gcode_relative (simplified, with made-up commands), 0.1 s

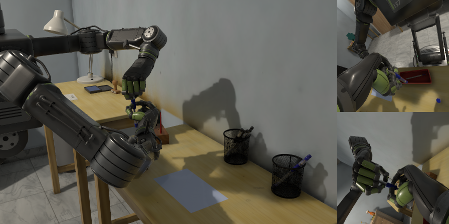R 400 -45 200, -26 92 30, 96 26 3, 2, tips 18 33 107, 20 55 108, 6 45 63, -10 43 56, -22 42 51. L 397 -56 216, -6 -3 -100, 85 52 -7, 1, tips 17 -35 106, 19 -56 108, 7 -45 63, -10 -42 56, -22 -41 51. Base. Camera -32 -1092 564, 45 83 -33, 88 -48 -2

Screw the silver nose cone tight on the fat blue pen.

T1 G91 G1 X-0.1 Y0.2 Z-0.5 A0.0 B-0.1 C1.4 S0.0
T2 G91 G1 X0.6 Y-0.4 Z0.3 A-0.2 B0.1 C-1.8 S0.0
